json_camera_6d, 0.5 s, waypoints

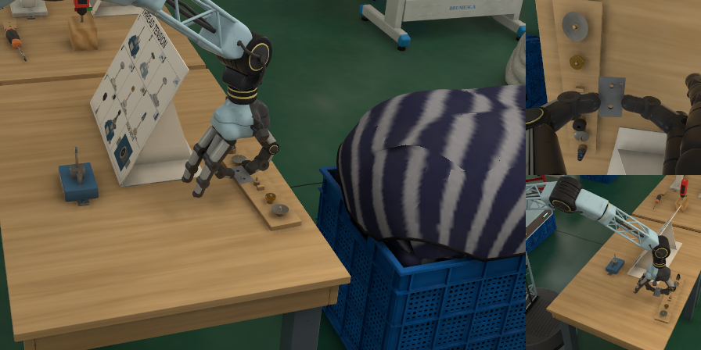R -50 -3 1708, -5 85 52, -90 19 -39, 26, tips 0 -28 158, 30 103 172, 0 20 161, -30 103 172. Camera 952, 6 -86 -51
{"arm": {"position": [-0.050, -0.003, 1.708], "rotation": [0.434, 0.486, -0.759, -0.900, 0.187, -0.395], "gripper": 0.026, "thumb": [0.000, -0.028, 0.158], "index": [0.030, 0.103, 0.172], "middle": [0.000, 0.020, 0.161], "ring": [-0.030, 0.103, 0.172]}}

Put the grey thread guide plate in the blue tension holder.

{"arm": {"position": [-0.158, -0.044, 1.665], "rotation": [0.402, 0.493, -0.771, -0.914, 0.164, -0.372], "gripper": 0.011, "thumb": [0.000, -0.022, 0.155], "index": [0.030, 0.096, 0.175], "middle": [0.000, 0.012, 0.157], "ring": [-0.030, 0.096, 0.175]}}
